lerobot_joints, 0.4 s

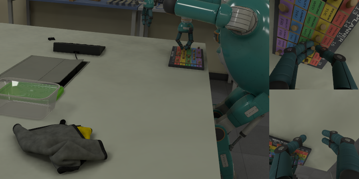R joints 115 66 -65 92 98 -100 117, 557 -201 147, -1 0 -100, 45 -89 0, 40, tips 0 -29 146, 12 28 147, -12 28 147. L joints 128 13 -82 95 -85 81 130, 328 -169 36, -2 -2 -100, 93 37 -3, 2, tips 0 11 145, 12 -8 146, -12 -8 147. Torso joints 332. Base. Camera 290 1902 539, 14 -92 -36, -98 -17 7
{"right_j1.pos": 115.2, "right_j2.pos": 66.4, "right_j3.pos": -64.7, "right_j4.pos": 92.3, "right_j5.pos": 97.7, "right_j6.pos": -100.4, "right_j7.pos": 116.8, "right_grip.pos": 31, "right_thumb_x.pos": 0.0, "right_thumb_y.pos": -28.9, "right_thumb_z.pos": 145.8, "right_index_x.pos": 11.5, "right_index_y.pos": 27.8, "right_index_z.pos": 146.6, "right_middle_x.pos": -11.5, "right_middle_y.pos": 28.0, "right_middle_z.pos": 146.5, "left_j1.pos": 127.8, "left_j2.pos": 13.0, "left_j3.pos": -82.1, "left_j4.pos": 95.0, "left_j5.pos": -85.1, "left_j6.pos": 80.9, "left_j7.pos": 130.3, "left_grip.pos": 2, "left_thumb_x.pos": 0.0, "left_thumb_y.pos": 11.0, "left_thumb_z.pos": 145.4, "left_index_x.pos": 11.5, "left_index_y.pos": -8.5, "left_index_z.pos": 146.5, "left_middle_x.pos": -11.5, "left_middle_y.pos": -8.1, "left_middle_z.pos": 146.7, "t1.pos": 332.2, "forward.pos": 0.0, "left.pos": 0.0, "turn_left.pos": 0.0}

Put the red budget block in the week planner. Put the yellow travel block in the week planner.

{"right_j1.pos": 115.2, "right_j2.pos": 66.4, "right_j3.pos": -64.7, "right_j4.pos": 92.3, "right_j5.pos": 97.7, "right_j6.pos": -100.4, "right_j7.pos": 116.8, "right_grip.pos": 31, "right_thumb_x.pos": 0.0, "right_thumb_y.pos": -29.0, "right_thumb_z.pos": 145.8, "right_index_x.pos": 11.5, "right_index_y.pos": 27.9, "right_index_z.pos": 146.5, "right_middle_x.pos": -11.5, "right_middle_y.pos": 28.0, "right_middle_z.pos": 146.5, "left_j1.pos": 127.9, "left_j2.pos": 12.8, "left_j3.pos": -82.1, "left_j4.pos": 94.9, "left_j5.pos": -85.1, "left_j6.pos": 80.9, "left_j7.pos": 130.4, "left_grip.pos": 13, "left_thumb_x.pos": 0.0, "left_thumb_y.pos": 16.8, "left_thumb_z.pos": 145.5, "left_index_x.pos": 11.5, "left_index_y.pos": -16.3, "left_index_z.pos": 146.6, "left_middle_x.pos": -11.5, "left_middle_y.pos": -15.9, "left_middle_z.pos": 146.8, "t1.pos": 332.2, "forward.pos": 0.0, "left.pos": -0.1, "turn_left.pos": 0.0}
